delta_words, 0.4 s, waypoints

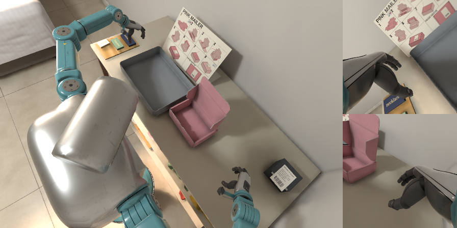R 327 812 118, -17 94 31, 74 -9 67, 60, tips 15 9 125, 21 84 126, 4 84 125. L -143 828 933, 1 100 0, -81 1 -59, 74, tips 15 -2 124, 21 -91 125, 4 -91 125. Base. Camera 1767, 8 89 45, 100 -9 0

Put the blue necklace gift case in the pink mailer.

R right 0 open 1t500500500i500500500m500500500 L right 0 close 1i500500500m500500500 B499536499
